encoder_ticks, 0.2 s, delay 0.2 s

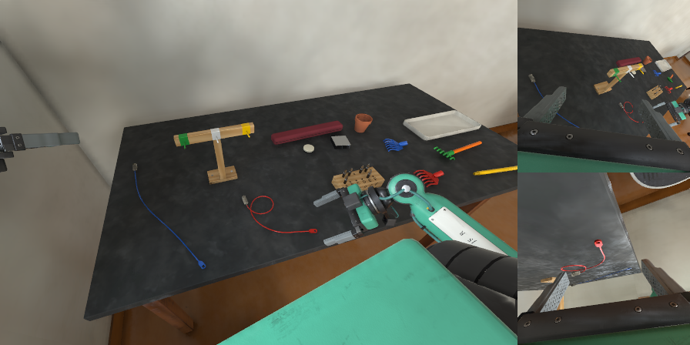R joints -40 47 32 132 -82 70 -58, 340 -335 60, 31 72 -63, -92 40 0, 110. L joints 45 34 -13 115 -99 82 12, 599 167 322, 43 -78 -46, -71 -60 36, 110. Torso joints 574. Camera 126 -36 586, 63 -30 -72, -43 -90 0
1596,2580,2415,3552,1114,2843,1390,110,2561,2433,1903,3353,918,2977,2181,110,574

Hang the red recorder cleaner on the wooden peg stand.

1614,2579,2362,3537,1086,2820,1383,70,2561,2433,1903,3353,918,2977,2181,110,574
